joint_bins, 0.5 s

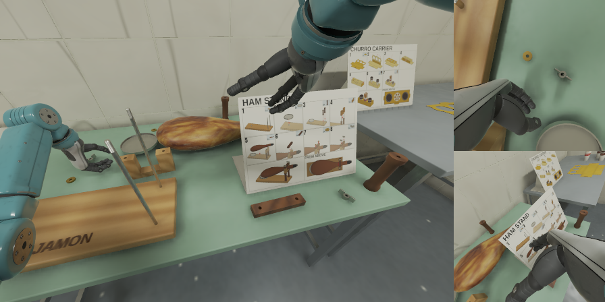R joints 147 39 -87 119 -88 96 -12, 523 -119 318, 50 56 -66, 36 -83 -42, 96, tips 15 -12 123, 21 106 124, 4 106 125. L joints 79 23 -9 58 32 -103 149, 737 351 53, 70 -40 -59, 51 -29 81, 20, tips 15 -29 124, 21 -64 125, 4 -65 125. Torso joints 127. Base. Head -9 39. Camera 239 -14 427, 77 -13 -63, -16 -99 0

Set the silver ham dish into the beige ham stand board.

128 128 128 128 128 128 128 255 128 128 128 128 128 128 128 128 128 158 105 117 59 115 166 122 54 128 128 128 128 128 128 128 128 128 128 128 128 128 128 128
